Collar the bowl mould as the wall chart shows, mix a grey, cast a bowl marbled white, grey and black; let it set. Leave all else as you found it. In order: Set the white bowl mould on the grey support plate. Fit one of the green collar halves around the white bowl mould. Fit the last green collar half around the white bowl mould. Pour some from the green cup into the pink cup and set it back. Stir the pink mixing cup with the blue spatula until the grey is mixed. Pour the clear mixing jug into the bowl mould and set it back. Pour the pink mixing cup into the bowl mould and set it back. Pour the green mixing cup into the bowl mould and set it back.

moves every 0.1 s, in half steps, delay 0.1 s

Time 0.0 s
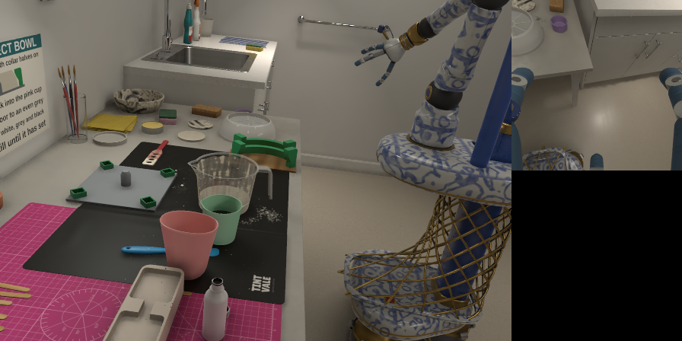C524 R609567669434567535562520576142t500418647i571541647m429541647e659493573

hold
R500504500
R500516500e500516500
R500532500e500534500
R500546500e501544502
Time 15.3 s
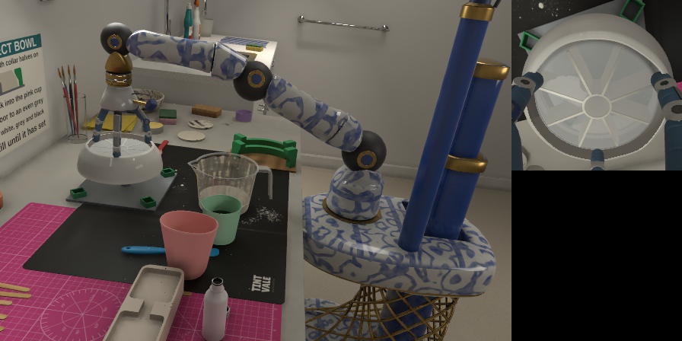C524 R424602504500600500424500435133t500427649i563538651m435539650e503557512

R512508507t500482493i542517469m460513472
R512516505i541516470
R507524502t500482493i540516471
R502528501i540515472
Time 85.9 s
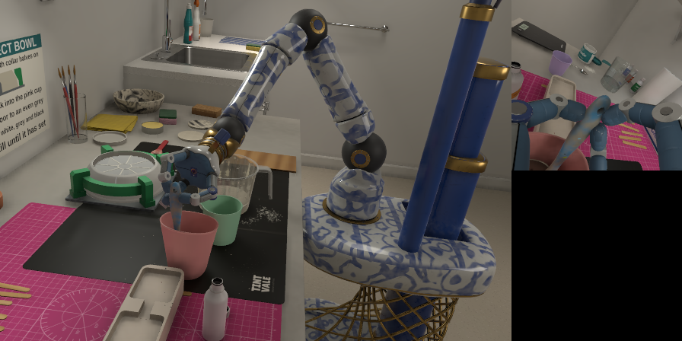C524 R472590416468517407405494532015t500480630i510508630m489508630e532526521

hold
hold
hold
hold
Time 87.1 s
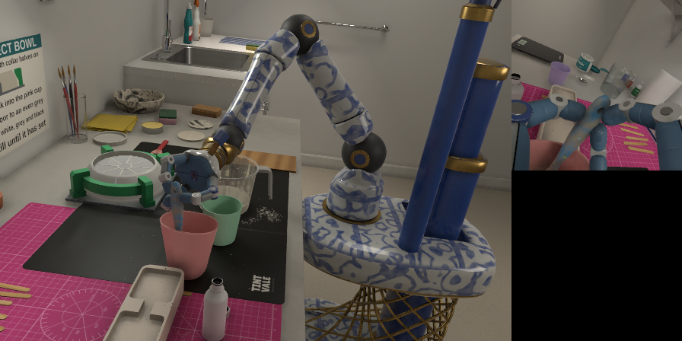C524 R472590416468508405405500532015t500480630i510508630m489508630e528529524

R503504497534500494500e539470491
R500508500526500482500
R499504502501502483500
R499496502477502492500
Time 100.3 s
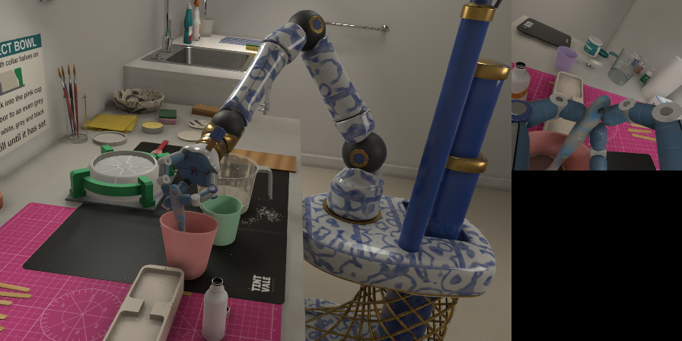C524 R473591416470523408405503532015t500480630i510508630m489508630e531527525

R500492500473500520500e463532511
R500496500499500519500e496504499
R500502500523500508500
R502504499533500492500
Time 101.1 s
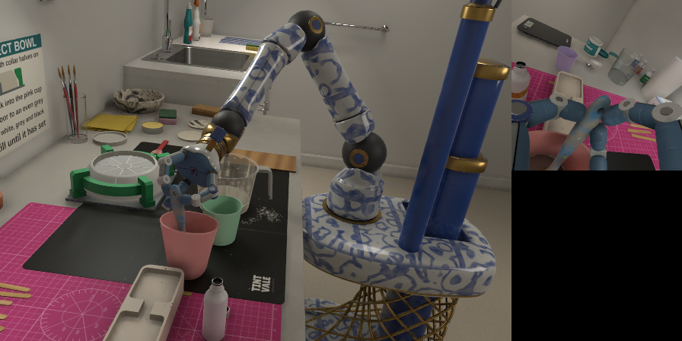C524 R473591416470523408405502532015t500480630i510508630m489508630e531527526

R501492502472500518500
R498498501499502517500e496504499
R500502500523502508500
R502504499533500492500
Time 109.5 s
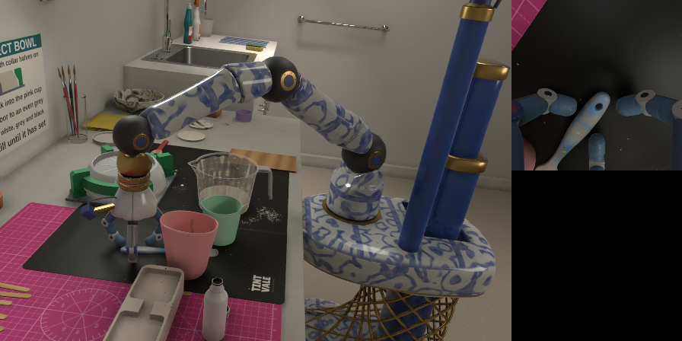C524 R451633436499600500481500598046t500469632i527515633m473515633e515548481

hold
R500496500t500499500i501501500m499501500
R500474500
R500448500t500498503i503502503m497502503
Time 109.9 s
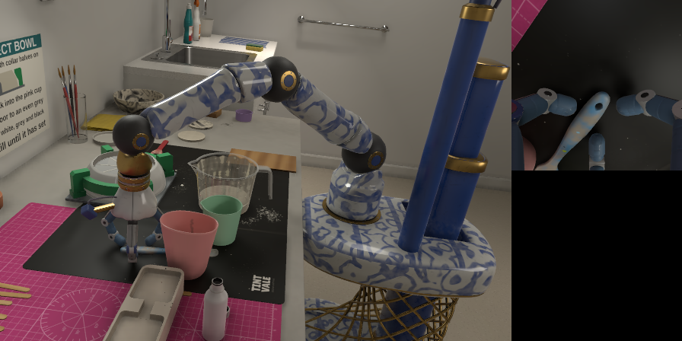C524 R451632436499600500481500598047t500468632i527516633m473516633e515548481

R502424499t500495507i508504509m492504509
R502408499t500489512i509505512m491505512
R502392501500496500500t500491510
R504382505503490503500t500500501i499499499m501499499
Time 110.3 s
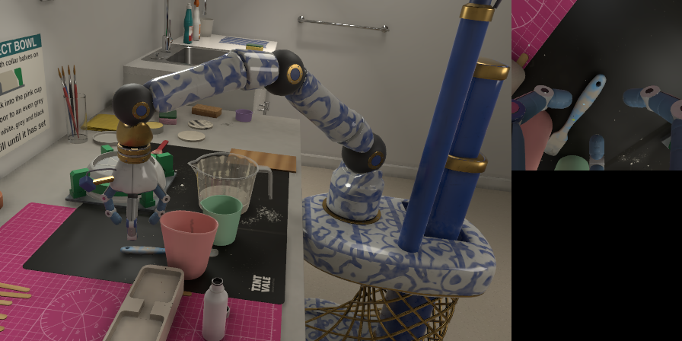C524 R451616436499600500480500598066t500460642i536521643m464521643e517544482

R513400515507470510500t500498502i501501502m499501502e529462514
R522428525513450517500t500492502i507504503m493504503e546442528
R526458532517440522500t500485503i512507504m488507504
R528478532517436524500t500486501i512507501m488507501
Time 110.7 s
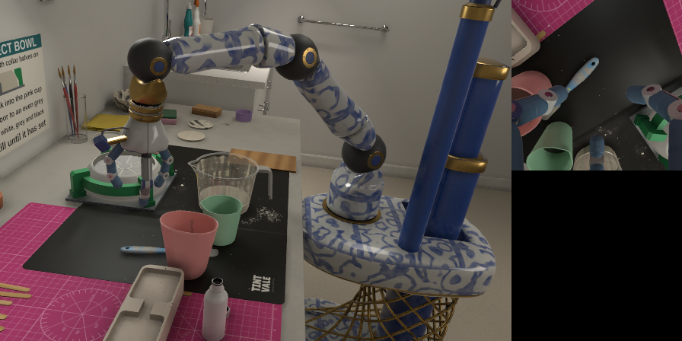C524 R454597440489599505456491590077t500454646i540523646m460523646e524536485

R528488533517436524500
R527488536517438524500
R528488533515438525500
R528488533515436525500
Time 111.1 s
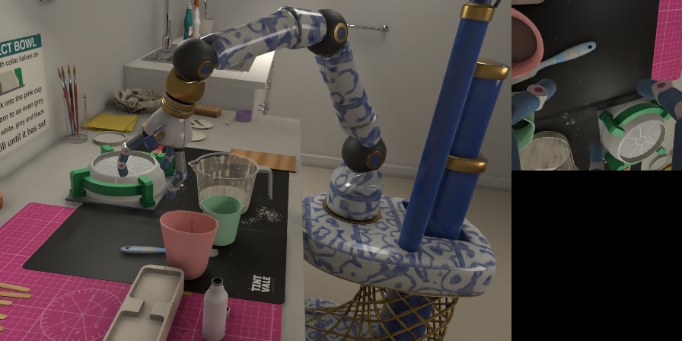C524 R459594447468595507425470559099t500442647i550529647m450529646e538523493

R529488535517436522500
R527488536517436522500
R527488536517438522500
R527490536517438522500
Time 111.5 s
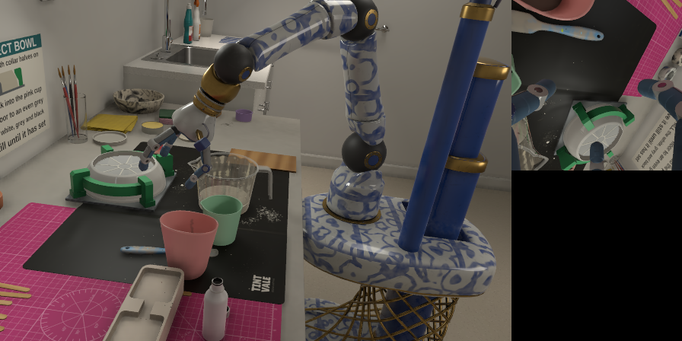C524 R464592454451587498414451515100t500442647i550529647m450529646e555515501

R527490536516436520500
R525492536518434518500
R523492537519434515500
R523494537520434513500
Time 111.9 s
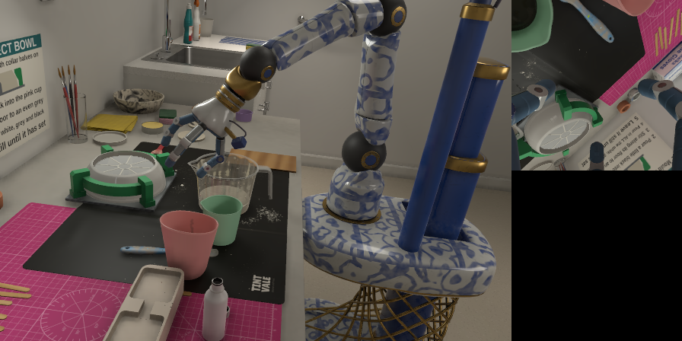C524 R470590461443580483426440470100t500442647i550529647m450529646e571511507

R524496539521434508500
R523498537523432506500
R523498535524432503500
R522500533527434500500
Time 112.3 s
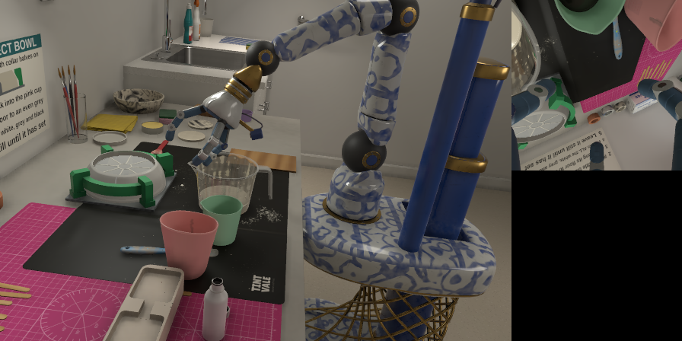C524 R475589468449580468454444431100t500442647i550529647m450529646e579511510

R522500533529434498500
R520502534528434496500
R520504534530434496500
R520504534532436495500
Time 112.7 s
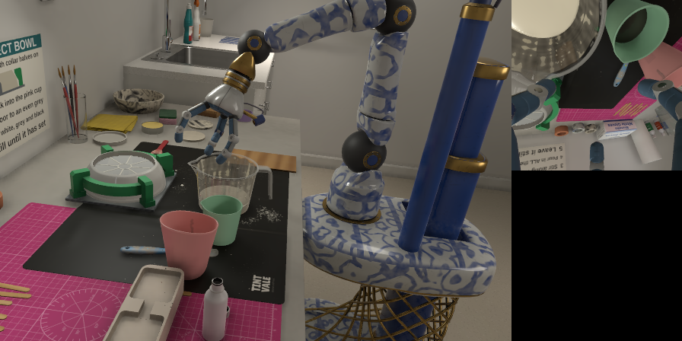C524 R480589475467587464493460409100t500442647i550529647m450529646e578511511

R522504531531436493500
R522504531529436494500
R522504531529436494500
R523504531530436496500
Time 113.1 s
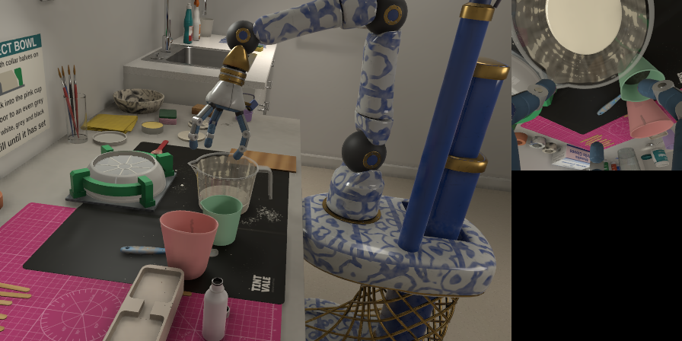C524 R485590482485595473536480409100t500442647i550529647m450529646e573511510

R521504529530438496500
R521504529527440494500
R520504525526446495500
R516504520522456496500
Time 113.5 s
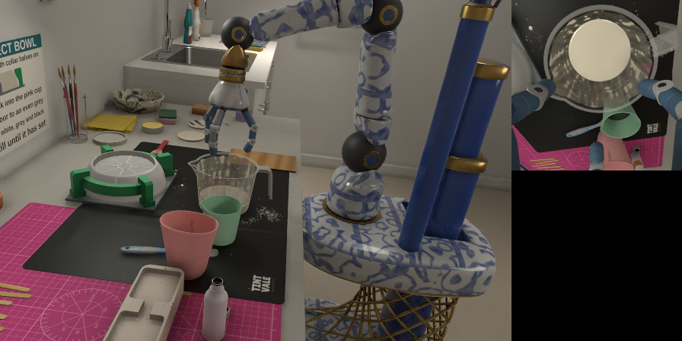C524 R490591489497599489572495431100t500442647i550529647m450529646e570511510

R513502515516466497500
R508500512512476499500
R506500507506486498500
R502500501502496499500
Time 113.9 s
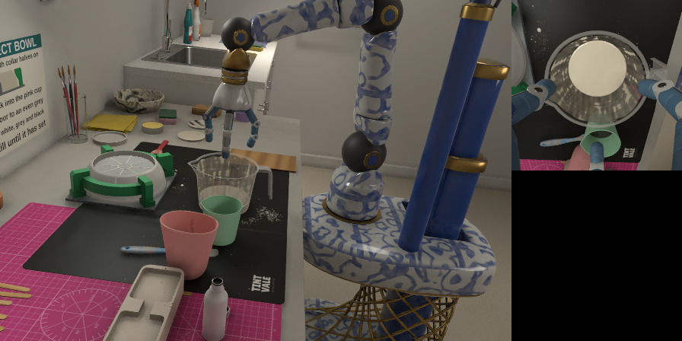C524 R492592493499600500586500449100t500442647i550529647m450529646e570511509

hold
hold
hold
Rt500491500i507504500m493504500
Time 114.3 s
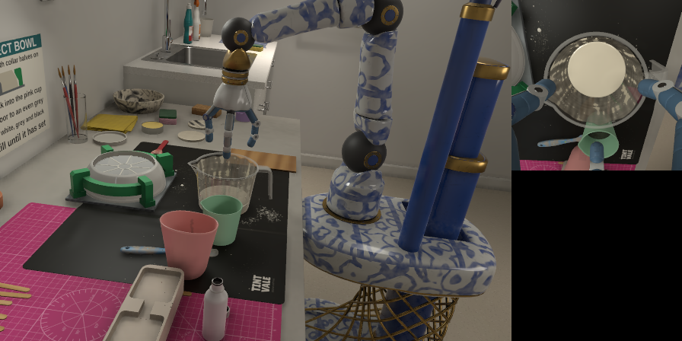C524 R492592493500600500586500449100t500442647i550529647m450529646e570511509

Rt500474496i523513496m477513496
Rt500459487i536521488m464521488
Rt500463484i536521483m464521483
Rt500475485i524514485m476514485
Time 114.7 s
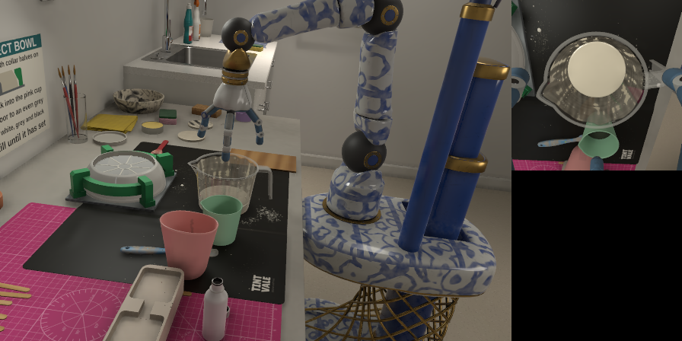C524 R492592493500600500586500449142t500408639i578545641m422545640e570511509

Rt500489492
Rt500494494
Rt500496495
Rt500498497
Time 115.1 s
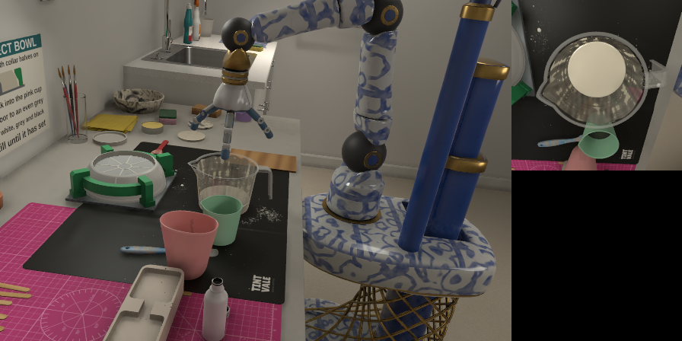C524 R492592493500600500586500449142t500392629i595555629m405555629e570511509

R501504502t500501501i497498502m503498502
R500526506t500508507i492495506m508495506
R499550513500502500500t500512510i489494508m511493509
R499556511t500511509i489494508m511494508
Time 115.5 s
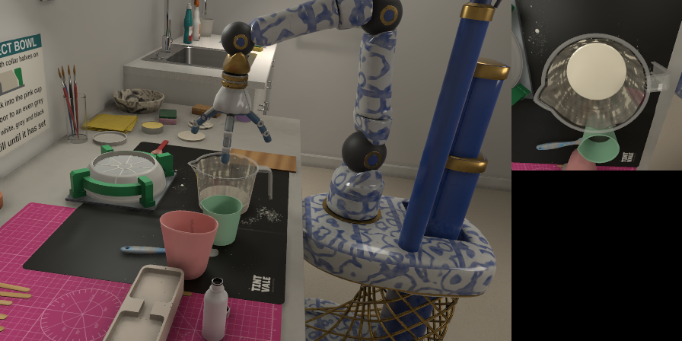C524 R492595494500600500586500449142t500397632i590552633m410552633e570511509

R500550506500502500500t500506504i491495507m509495507
R501544502t500505503
R501538502t500504503
R500522500i498499501
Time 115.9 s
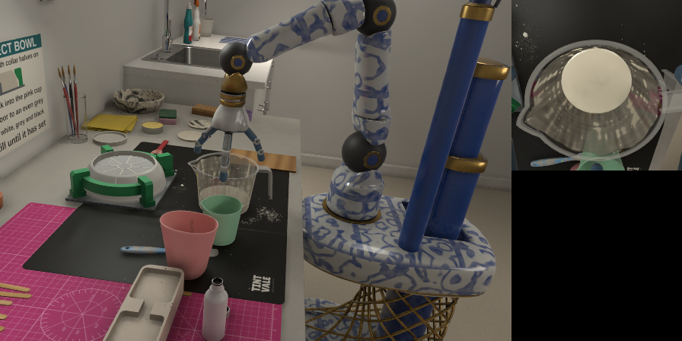C524 R492606495500600500585500448142t500406639i580546640m420546641e566512509

R500508500t500501500i496497502m504497502
Rt500506502i489494505m511494505
Rt500502501i499499501m501500500
Rt500506505i497498503m498501499
